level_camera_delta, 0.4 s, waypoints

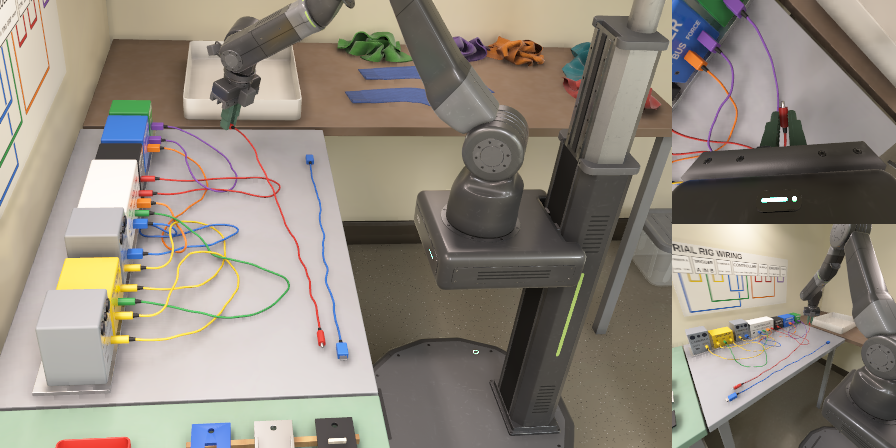R -197 799 1570, -20 97 16, 59 -1 80, 11. Base. Camera 1689, 4 56 83, 100 -6 0

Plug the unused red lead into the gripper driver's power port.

R431491461500448501489
